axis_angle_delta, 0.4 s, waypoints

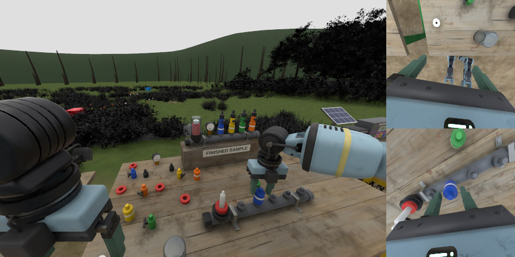R 571 -247 114, 0 0 -100, -3 -100 0, 45. L 337 180 235, 0 0 -100, 0 -100 0, 110. Base. Camera 218 0 498, 93 0 -37, 0 -100 0

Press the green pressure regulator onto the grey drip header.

right position: 7.0 -3.2 1.4; rotation: -0.02 0.02 -1.00 10.1
left position: 0.0 0.0 0.0
